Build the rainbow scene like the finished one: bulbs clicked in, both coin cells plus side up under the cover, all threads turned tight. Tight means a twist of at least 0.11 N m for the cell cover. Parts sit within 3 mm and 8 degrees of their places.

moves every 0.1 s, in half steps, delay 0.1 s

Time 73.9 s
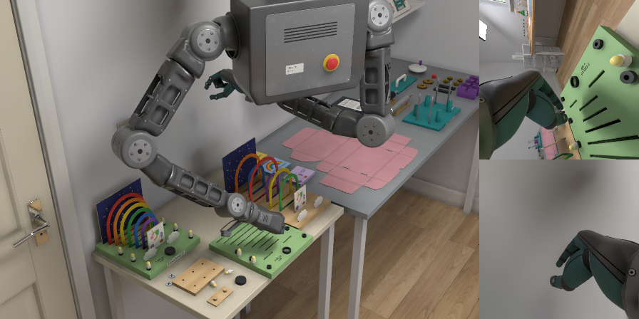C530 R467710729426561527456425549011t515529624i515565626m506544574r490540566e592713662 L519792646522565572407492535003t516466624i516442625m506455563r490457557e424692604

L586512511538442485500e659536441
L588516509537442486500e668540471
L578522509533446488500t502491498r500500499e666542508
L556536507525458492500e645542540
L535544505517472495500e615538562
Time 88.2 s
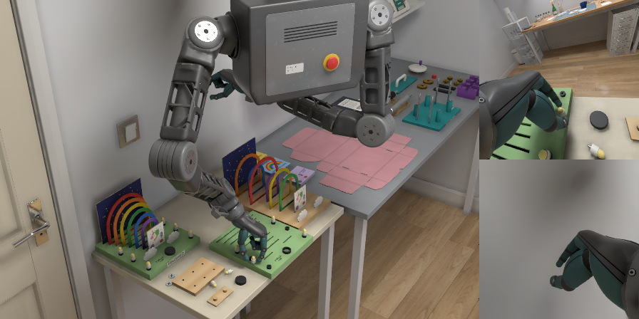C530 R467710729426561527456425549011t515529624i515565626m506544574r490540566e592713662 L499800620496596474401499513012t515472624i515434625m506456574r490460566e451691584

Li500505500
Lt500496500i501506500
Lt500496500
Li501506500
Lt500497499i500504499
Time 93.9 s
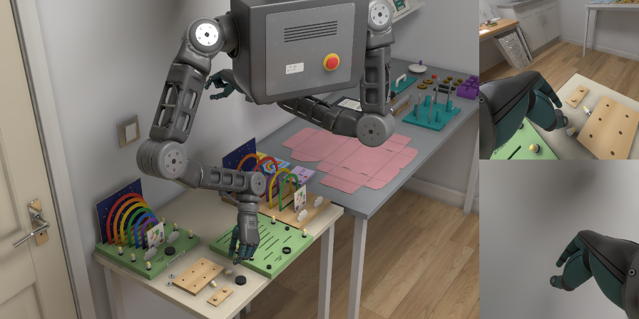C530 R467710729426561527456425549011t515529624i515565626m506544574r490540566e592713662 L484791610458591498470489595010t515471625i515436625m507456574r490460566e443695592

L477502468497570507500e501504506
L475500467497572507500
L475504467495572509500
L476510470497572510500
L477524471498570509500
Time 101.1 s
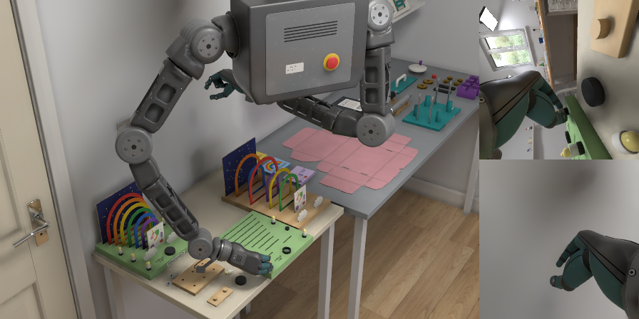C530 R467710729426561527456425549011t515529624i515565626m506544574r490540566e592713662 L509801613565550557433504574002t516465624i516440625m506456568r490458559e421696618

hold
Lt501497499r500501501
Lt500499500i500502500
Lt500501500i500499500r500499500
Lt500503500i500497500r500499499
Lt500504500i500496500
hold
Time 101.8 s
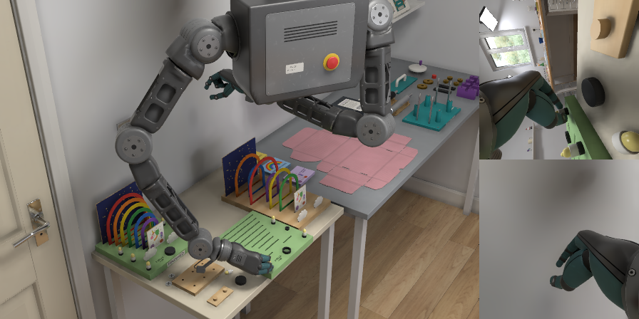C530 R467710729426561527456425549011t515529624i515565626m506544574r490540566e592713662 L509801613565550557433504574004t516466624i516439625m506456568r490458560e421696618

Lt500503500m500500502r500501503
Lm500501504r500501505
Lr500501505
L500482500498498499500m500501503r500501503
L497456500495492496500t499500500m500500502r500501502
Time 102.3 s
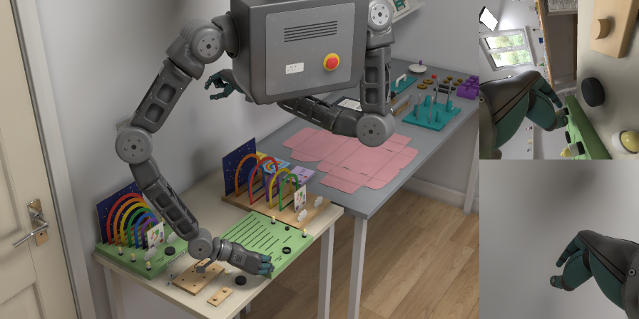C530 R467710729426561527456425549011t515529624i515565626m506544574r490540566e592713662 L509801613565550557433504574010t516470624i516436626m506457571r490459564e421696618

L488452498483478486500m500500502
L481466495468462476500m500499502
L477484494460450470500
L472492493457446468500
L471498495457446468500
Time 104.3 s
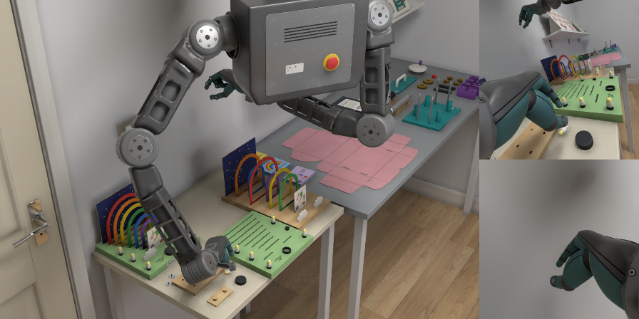C530 R467710729426561527456425549011t515529624i515565626m506544574r490540566e592713662 L482792610535584540508540409010t515470624i516436626m506456574r490460566e427687594

L476540501458450469500
L479550501461452471500
L487540500474466481500
L496518499488484493500
hold
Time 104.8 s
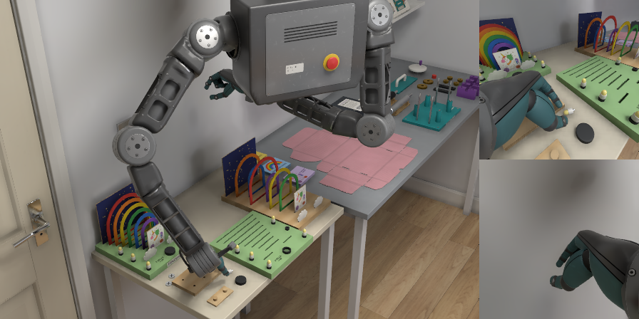C530 R467710729426561527456425549011t515529624i515565626m506544574r490540566e592713662 L476802610543586527552502414010t515470624i516436626m506456574r490460566e426687594

hold
L508506512500504500500
L518514522500508500500
L523518529500508500500
L520516524499508502500
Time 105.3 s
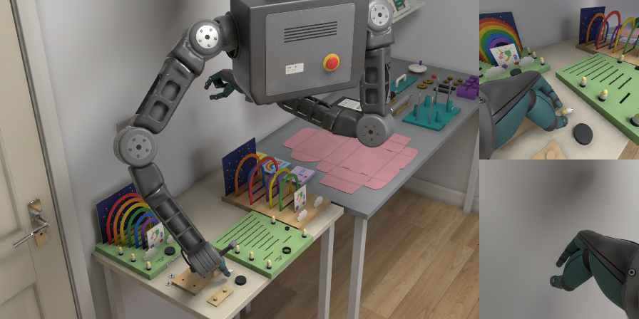C530 R467710729426561527456425549011t515529624i515565626m506544574r490540566e592713662 L478803612543586526551500414010t515470624i516436626m506456574r490460566e427688595

L511516514
L505514507
L503510500
hold
Li499500500
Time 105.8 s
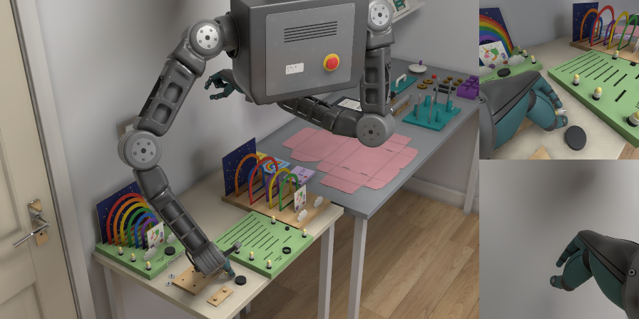C530 R467710729426561527456425549011t515529624i515565626m506544574r490540566e592713662 L481807615544587524548500412009t515470624i516436626m506456574r490460566e429690596

Lt499501500
Lt500496500i500506500
L500500500
Li501507500
L501500498t500496500i501507500
Lt499499500i500504499
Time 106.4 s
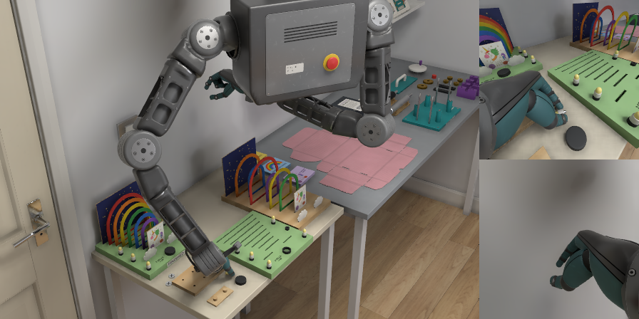C530 R467710729426561527456425549011t515529624i515565626m506544574r490540566e592713662 L481807615544587524548500412004t516467624i516441626m506456574r490460566e429690596

Lt500494498i501507497m500500498r500500499
Lt500491497i501509496m500500497r500500497
Lt501494498i501505498m500500497
L500496500t500496499i500503499m500500497r500500497
L500484500503502500500m500500497r500500497
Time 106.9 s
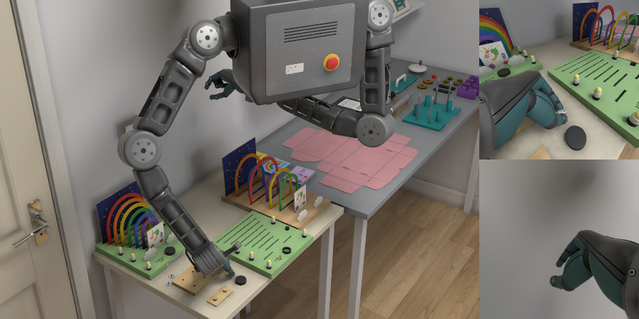C530 R467710729426561527456425549011t515529624i515565626m506544574r490540566e592713662 L481807615544587524548500412003t515466624i516442625m506456571r490460563e429690596

L502470501506506502500m500500497r500499498
L508450506514516509500
L516436515523526516500
L525440523534538522500e479488506
L534456531540548527500
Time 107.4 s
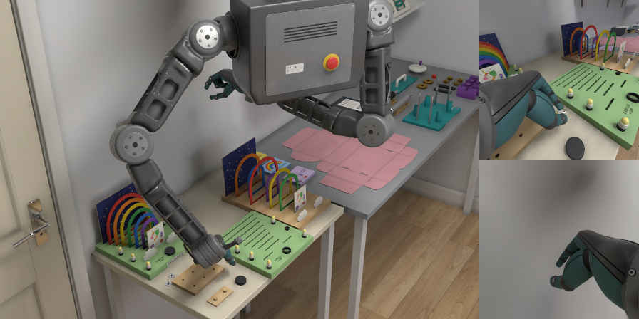C530 R467710729426561527456425549011t515529624i515565626m506544574r490540566e592713662 L483795617540587528535514407003t515467624i516442626m506456568r490459561e424686595

L539476537543552530500t501494498i501505498m500500499r500499499
L543492540544552528500i501506498m500500498
L543500540544552528500t501493498r500499498
L543502540544552528500t501492498i501507498m500500497r500499498
L540502540541552528500i501508498m500500497r500499497
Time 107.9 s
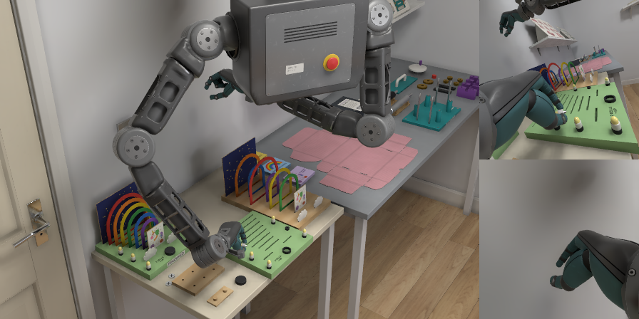C530 R467710729426561527456425549011t515529624i515565626m506544574r490540566e592713662 L493791627535583544484551416003t515466624i516442625m506456567r490458559e425689599

L541502541541552528500t501492498
L540502540543552530500m500499498
L540502540543552530500e495520545
L538502541541552528500
L538502541541552528500
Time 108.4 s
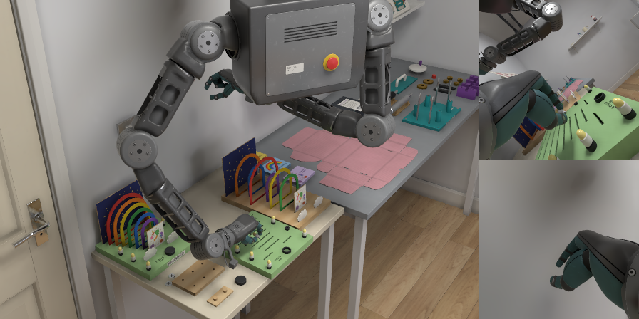C530 R467710729426561527456425549011t515529624i515565626m506544574r490540566e592713662 L504791638538573558438566458003t515466624i516443626m506455563r490457557e425695608

L540502540541552528500
L541502541541552528500
L540502543541552528500
L540502543541552528500
L537502543541552528500
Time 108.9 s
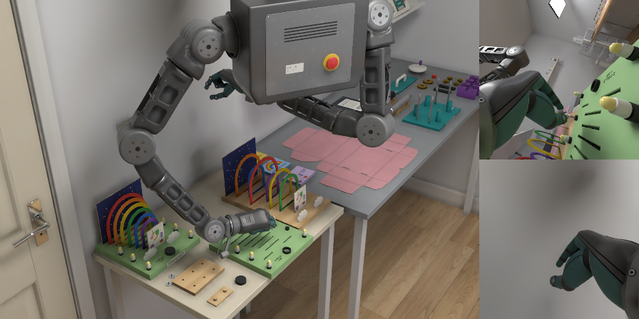C530 R467710729426561528456425549011t515529624i515565626m506544574r490540566e592713662 L515791649549561563416552515003t515466624i516443626m506454563r490457557e422698620

L537504543543552530500
L537508543543552530500
L537516540541550528500
L528532533534542522500
L519544521525532517500e527518565
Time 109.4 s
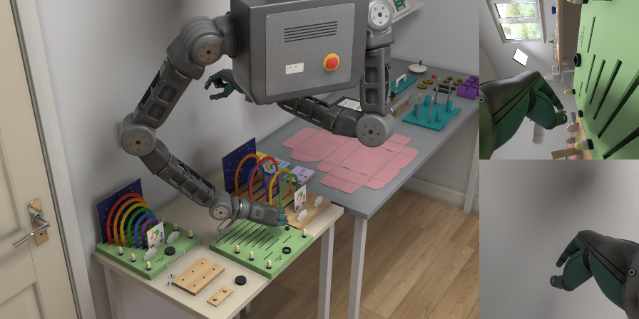C530 R467710729426561528456425549011t515529624i515565626m506544574r490540566e592713662 L525795660563550559428512568003t515466624i516443626m506454563r490457557e422701641

L508534509512518510500t502493498i501506498e521512540
Lt501495499i500504499m500501501e507504516
Lt501496499i500503499m500501503r500501502
Lr500501503
L500500500m500501503
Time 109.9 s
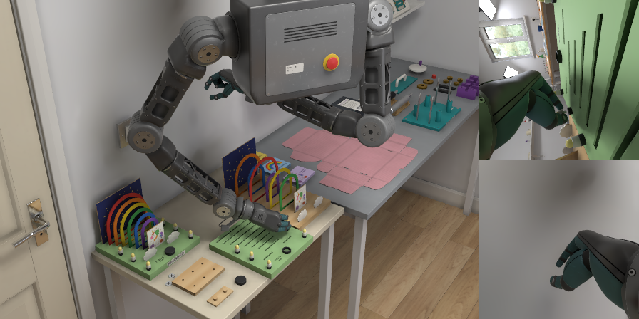C530 R467710729426561527456425549011t515529624i515565626m506544574r490540566e592713662 L526799661566550556433505574003t516466624i516442626m506456565r490458558e425703646

L500504500
L501506498
hold
L500504500
L500504500502500501500
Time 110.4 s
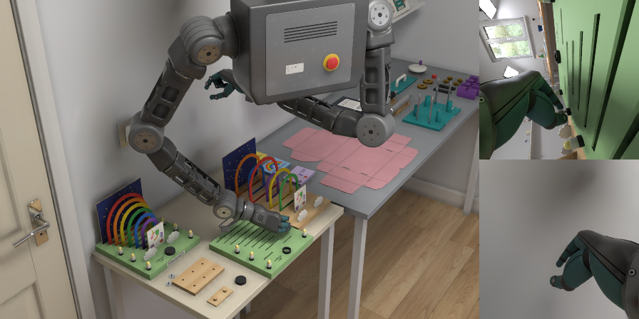C530 R467710729426561527456425549011t515529624i515565626m506544574r490540566e592713662 L526800661566550556433505574003t516466624i516442626m507456567r490458559e426703646

hold
hold
L500502500
hold
L500502500
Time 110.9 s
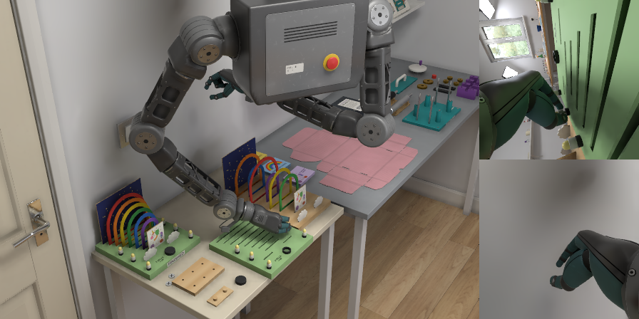C530 R467710729426561527456425549011t515529624i515565626m506544574r490540566e592713662 L526801661565550557433504574003t516466624i516442626m507456567r490458559e426703646

L500504500
L500504500
hold
hold
Lt500497499r500500501
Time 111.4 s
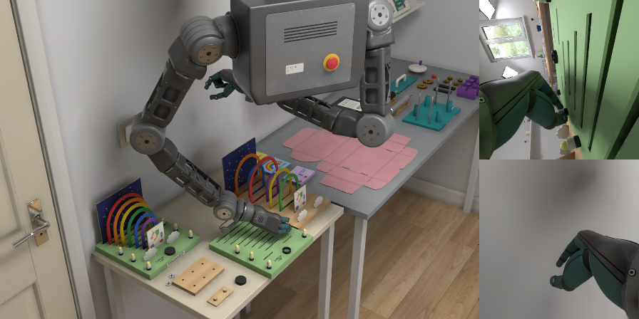C530 R467710729426561527456425549011t515529624i515565626m506544574r490540566e592713662 L526801661565550557433504574003t516466624i516442626m507456567r490458559e426704646

Lt500499500i500501500
Lt500501500i500499500r500500499
Lt500503500i500497500r500500499
Lt500505500i499495500
Lt500505500i499494500m500500502r500501503
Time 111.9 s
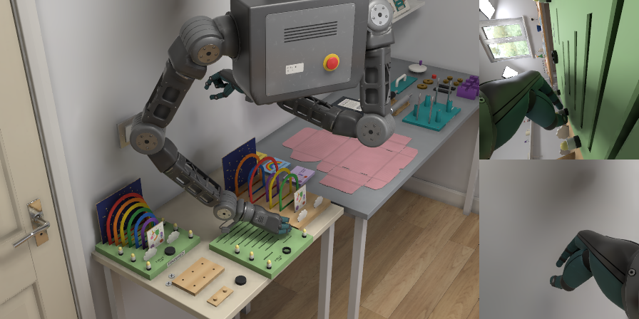C530 R467710729426561527456425549011t515529624i515565626m506544574r490540566e592713662 L526801661565550557433504574006t516468624i516440626m506456567r490458559e426704646

Lt500502500r500501505
Li500498499m500500502r500501505
L500498500m500500502r500501504
L500480500t499500500m500500502
L500462500m500500502
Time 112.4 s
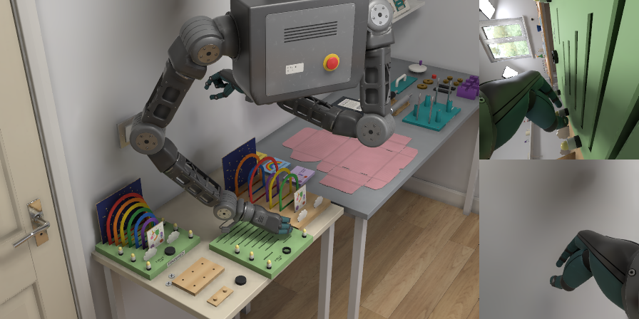C530 R467710729426561527456425549011t515529624i515565626m506544574r490540566e592713662 L527801661565550557433504574011t516471624i515435625m507456570r490460565e426704646

L497456500m500500502
L500460500m500500502
L500476500m500500502
L500490500
hold
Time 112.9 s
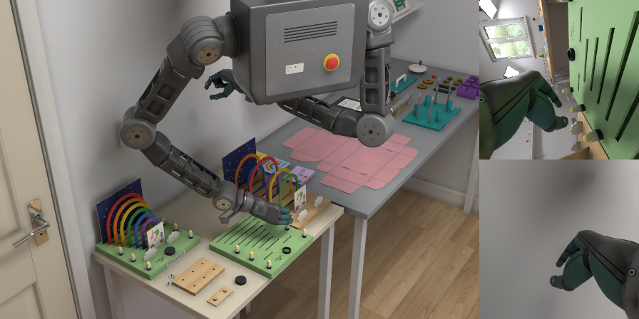C530 R467710729426561527456425549011t515529624i515565626m506544574r490540566e592713662 L526792661565550557433504574011t515472624i515435625m507457573r490460566e420700646

hold
Lt501500500
Lt515495500i500491501m499500505r500500501
Lt538477492i499465498m498489532r500501515
Lt548459477i503439485m496446551r497475547
Lt535446462i510438474m497403529r493424547
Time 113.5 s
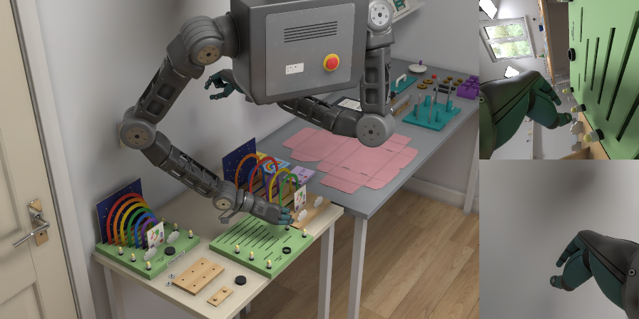C530 R467710729426561527456425549011t515529624i515565626m506544574r490540566e592713662 L526792661565550557433504574012t532465624i515422626m506456584r490461570e420699646

Lt503444456i510460476m499404494r493402518
Lt491463469i508483486m502443476r495421483
Lt490483486i503496497m502489492r499472486
Lt495497499i501521514m501507506r500495495
Lt500510511i497566518m500551521r502526515
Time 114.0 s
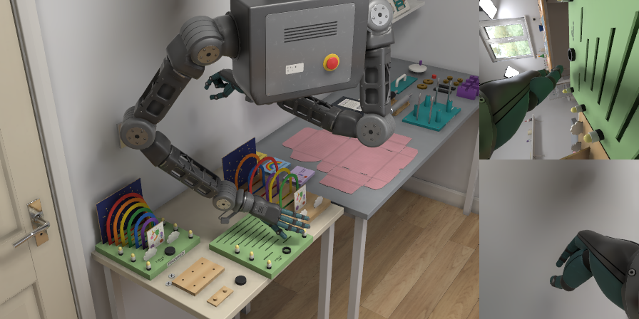C530 R467710729426561527456425549011t515529624i515565626m506544574r490540566e592713662 L526792661565550557433504574028t559398574i526359600m504350606r482360603e420699646

Lt495522520i495593485m501595497r505578509
Lt483531523i495572452m501593456r507597469
Lt479524515i498532452m500554442r506569443
Lt483513506r503523449
Lt492504500i500501494
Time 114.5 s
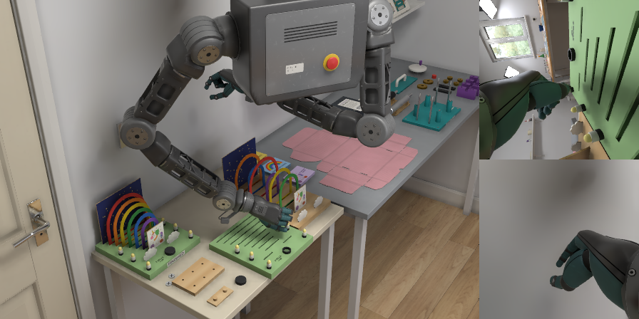C530 R467710729426561527456425549011t515529624i515565626m506544574r490540566e592713662 L526792661565550557433504574000t543426599i521459574m505459580r490462582e420699646

Lt497505501i500499495m500500493r500499493
L500498497497498500500t499505502m500499495r500499497
L495488481486494504500t499502501
L487478459475488508500t500502501
L476480434463482511500i500500499
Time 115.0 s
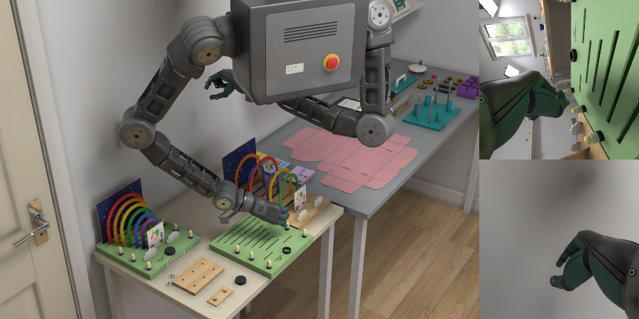C530 R467710729426561527456425549011t515529624i515565626m506544574r490540566e592713662 L526791660564553556432506573000t535434601i521458564m506460564r490462559e419699645

L471488415453478513500t499501500
L470492406449476515500t499500500
L469494408448476517500
L468496410449476515500
L469498411449476515500
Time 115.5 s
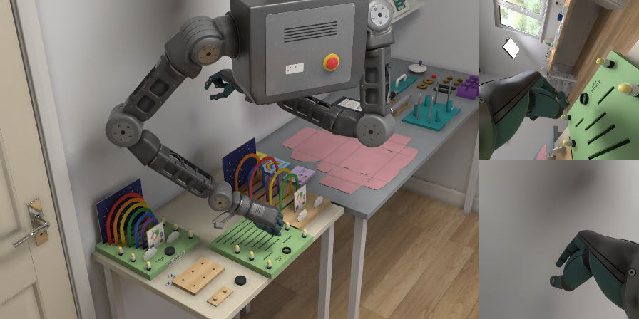C530 R467710729426561527456425549011t515529624i515565626m506544574r490540566e592713662 L518789639546579540418522553000t535435602i521458564m506459564r490462559e412693637

L471500409449476515500
L471506415449476515500
L474532427455480515500
L480558445463484511500
L490564468474488507500
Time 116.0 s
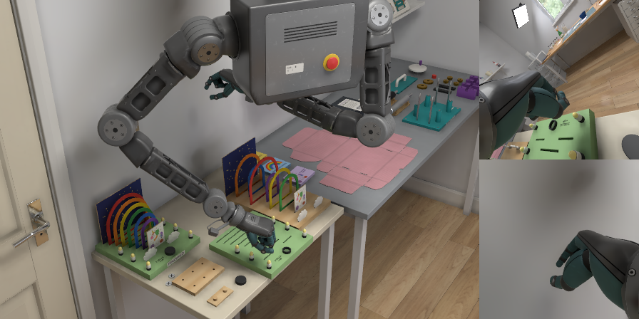C530 R467710729426561527456425549011t515529624i515565626m506544574r490540566e592713662 L510791615529595508406527523000t535435602i521458564m506459564r490462559e410690630

L494556482482492506500
L496534492492496504500
L500512497
hold
hold
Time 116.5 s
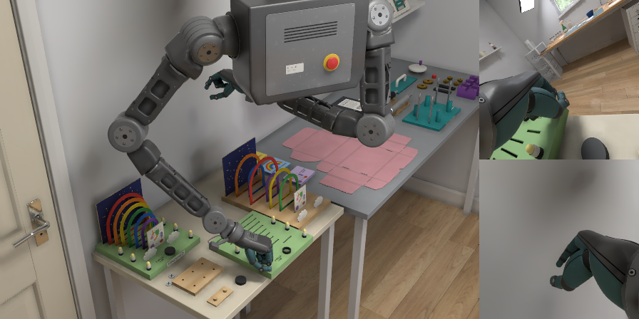C530 R467710729426561527456425549011t515529624i515565626m506544574r490540566e592713662 L508803610525597497404525513000t535435602i521458564m506459564r490462559e415695632

L502510501
L502520501
L500524503
L499520502
L496518502
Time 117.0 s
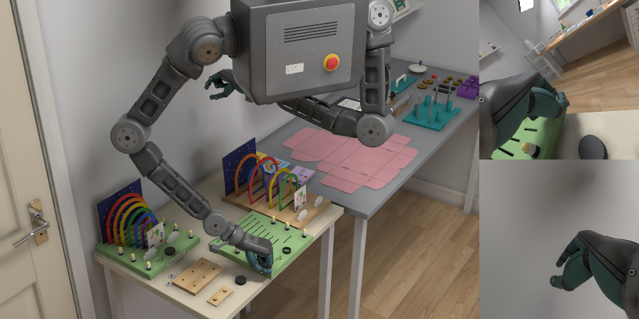C530 R467710729426561527456425549011t515529624i515565626m506544574r490540566e592713662 L509806610525597497404525513000t535435602i521458564m506459564r490462559e417697633

L493522505
L492524504r499501500
L492524504m500501501
hold
hold
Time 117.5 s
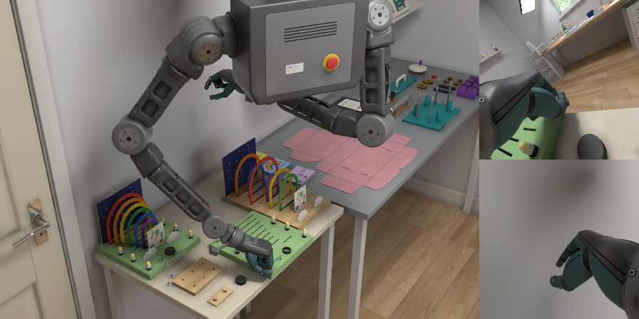C530 R467710729426561527456425549011t515529624i515565626m506544574r490540566e592713662 L509806610527596498405527513000t535435602i521458564m505459563r490462559e418698633

L490526502
L489530504m500500501
hold
hold
hold
